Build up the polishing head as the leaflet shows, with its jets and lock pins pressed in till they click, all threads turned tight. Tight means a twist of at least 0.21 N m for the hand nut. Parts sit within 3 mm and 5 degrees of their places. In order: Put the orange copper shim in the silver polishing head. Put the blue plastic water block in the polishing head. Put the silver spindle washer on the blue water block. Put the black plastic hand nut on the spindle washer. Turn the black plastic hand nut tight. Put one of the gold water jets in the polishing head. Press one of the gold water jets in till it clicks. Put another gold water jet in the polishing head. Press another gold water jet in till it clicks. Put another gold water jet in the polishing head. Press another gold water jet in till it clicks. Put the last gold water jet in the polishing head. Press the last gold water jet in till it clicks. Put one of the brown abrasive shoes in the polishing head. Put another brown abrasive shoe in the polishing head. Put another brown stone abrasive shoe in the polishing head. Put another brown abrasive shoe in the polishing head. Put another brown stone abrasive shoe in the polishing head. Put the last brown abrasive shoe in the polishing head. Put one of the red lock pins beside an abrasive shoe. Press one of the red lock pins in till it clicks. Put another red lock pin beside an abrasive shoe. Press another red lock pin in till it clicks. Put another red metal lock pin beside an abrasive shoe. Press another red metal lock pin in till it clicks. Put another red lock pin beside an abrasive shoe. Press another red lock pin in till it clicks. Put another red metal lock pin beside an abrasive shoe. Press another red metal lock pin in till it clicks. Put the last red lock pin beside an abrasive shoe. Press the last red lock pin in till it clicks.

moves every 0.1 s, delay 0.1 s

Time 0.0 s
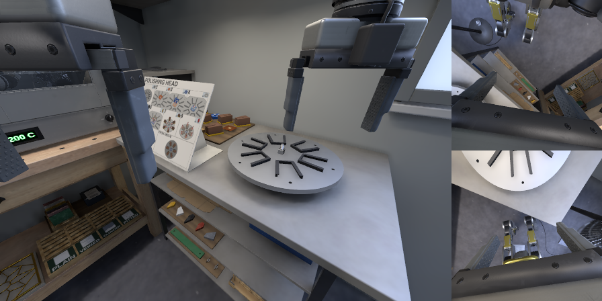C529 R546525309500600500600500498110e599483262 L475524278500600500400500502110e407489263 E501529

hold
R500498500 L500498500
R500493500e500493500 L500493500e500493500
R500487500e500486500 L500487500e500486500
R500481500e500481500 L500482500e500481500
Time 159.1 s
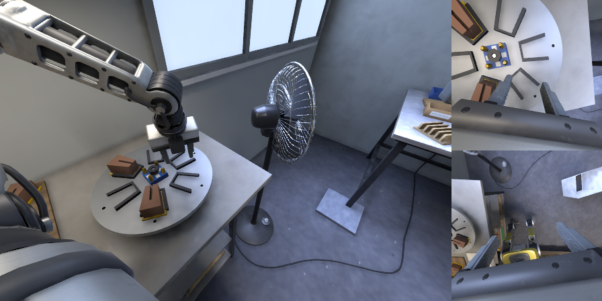C541 R579521284500600500588500453110e605479218 L472585337490596525593500536055e418496304 E528541

L459504511497517500500
L457505512497519501504e467519470
L455505511497520501500e482497470
L453504511497521501500e489488472
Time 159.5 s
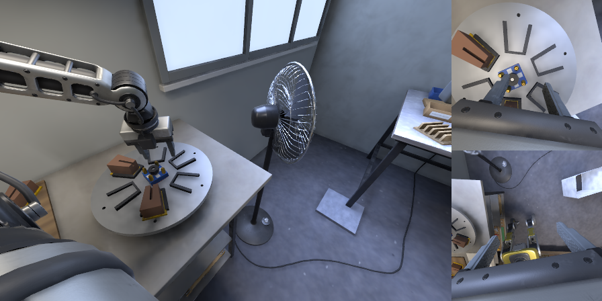C541 R579520284500600500588500453110e606479218 L453587343497597522600501509064e400505290 E528541

L450504510497523501505
L445505509496526501500e489501478
L441506507496528501504e486513480
L437507504496528501500e489512484
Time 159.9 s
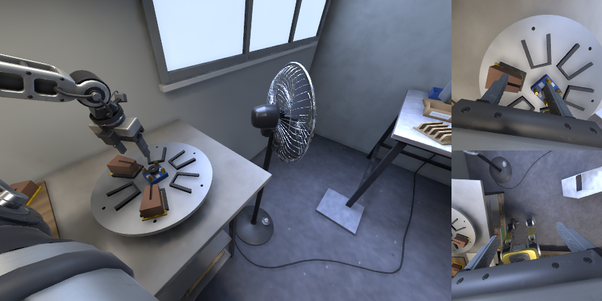C541 R579521284500600500588500453110e606479218 L433588347503598518598501478069e396504282 E528541

L434507501496526502503e493508489
L432506497497522503500e495506491
L432507492497520503503
L432507485498520504500
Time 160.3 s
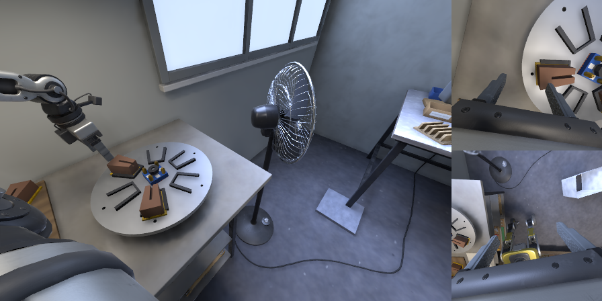C541 R579520284500600500588500453110e606479218 L401591347507599510581500441079e392509275 E528541

L434506478498520504504
L436505472497521504500
L439506468497522504504
L440508467497523504500
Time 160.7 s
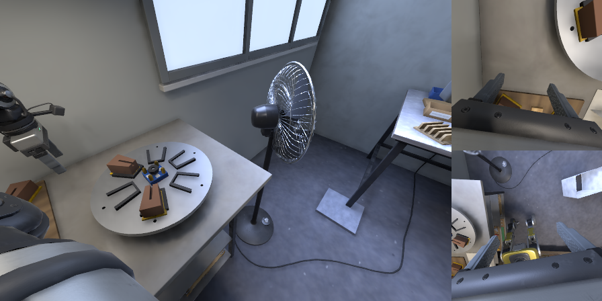C541 R579520284500600500588500453110e606479218 L376594338505600505563501422083e391510272 E528541

L443510468497522504500
L456516476498516503500
L472519485499509501500
L486513493500504501500
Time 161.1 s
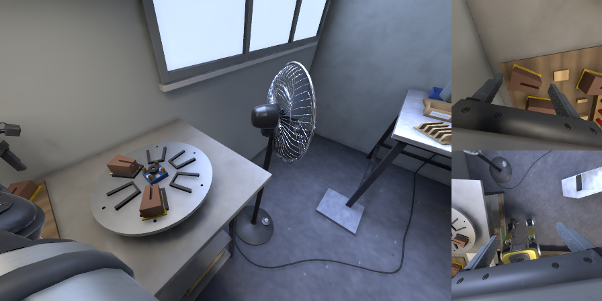C541 R579520284500600500588500453110e606479218 L351600324501600500536500407087e388516271 E528541

L496505498
hold
hold
hold
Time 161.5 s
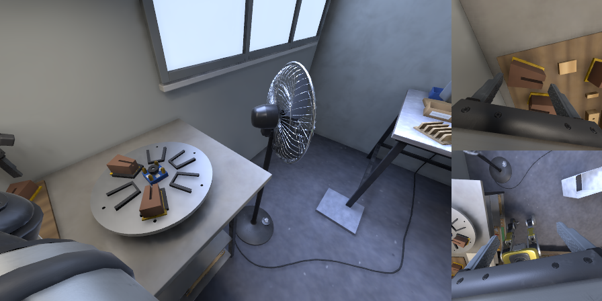C541 R579520284500600500588500453110e606479218 L349602323500600500534500406087e388517271 E528541

L500510501
L500519501
L500522501
L500519500
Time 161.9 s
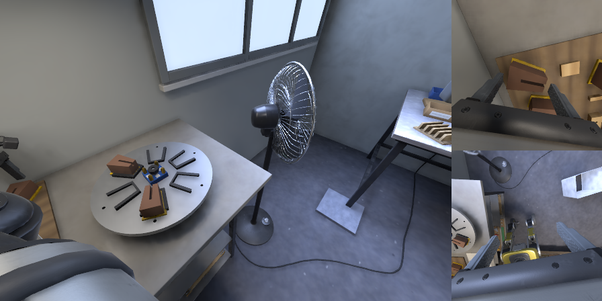C541 R579520284500600500588500453110e606479218 L349606323500600500534500406087e388519272 E528541

L501511500
L500504500500499500460
L500501500500500500460
L500500500500500500460
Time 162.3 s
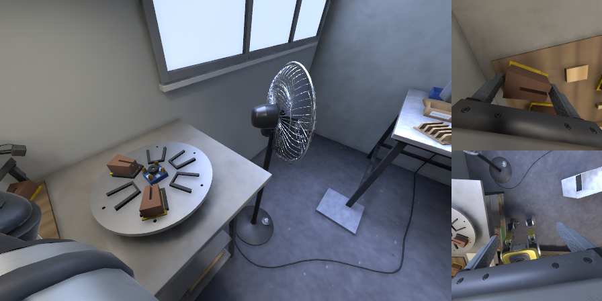C541 R579520284500600500588500453110e606479218 L349611323500600500535500406073e388521274 E528541

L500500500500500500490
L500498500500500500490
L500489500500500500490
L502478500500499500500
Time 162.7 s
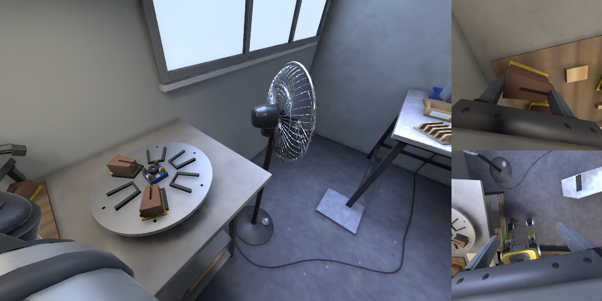C541 R579520284500600500588500453110e606479218 L349611323500600500534500406073e388521274 E528541

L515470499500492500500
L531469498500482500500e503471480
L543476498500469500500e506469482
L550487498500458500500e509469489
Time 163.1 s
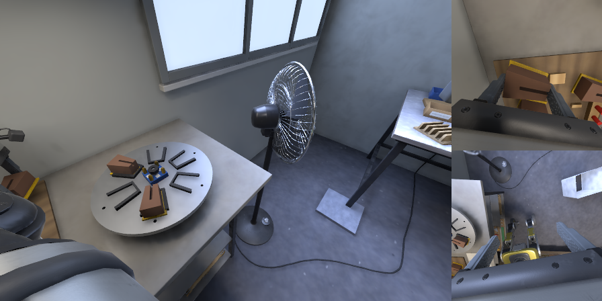C541 R579520284500600500588500453110e606479218 L360598323499600500558500419074e390509266 E528541

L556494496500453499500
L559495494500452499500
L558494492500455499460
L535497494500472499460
